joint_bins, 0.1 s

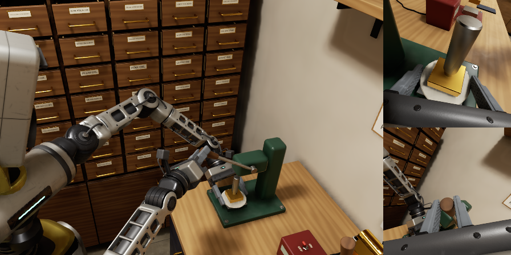R joints 79 -16 -82 75 -119 8 -29, 363 371 326, 6 100 1, 71 -5 70, 25. L joints 54 88 -92 74 3 43 -113, 438 509 49, 71 -48 -50, -56 -83 0, 88. Torso joints 487. Camera 642 -303 938, -34 73 -59, 90 44 3

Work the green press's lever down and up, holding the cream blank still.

134 124 132 118 175 137 92 0 128 128 128 128 128 128 128 199 128
